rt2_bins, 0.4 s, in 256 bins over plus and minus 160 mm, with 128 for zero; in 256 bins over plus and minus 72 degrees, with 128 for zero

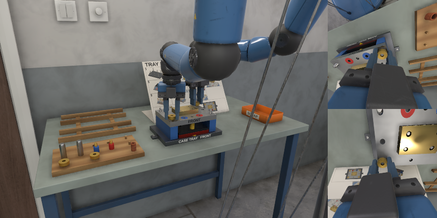R 501 -55 108, -1 0 -100, -4 100 0, 28. L 408 125 105, 0 -1 -100, 57 82 0, 28. Base. Camera -254 520 384, 83 -46 -31, -48 -88 -1

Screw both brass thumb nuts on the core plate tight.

0 128 128 128 128 128 56 206 128 127 128 129 129 57 206 128 128 128
